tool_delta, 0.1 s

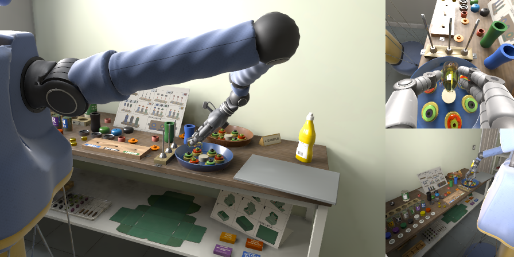R 37 481 1291, -60 78 20, 31 0 95, 36, tips 0 -29 177, 15 28 178, -15 30 177. Base. Camera 577, 1 32 95, 100 -5 0

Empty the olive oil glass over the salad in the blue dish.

R495500501500514500485t500509498i500494498m500492498 B500500500
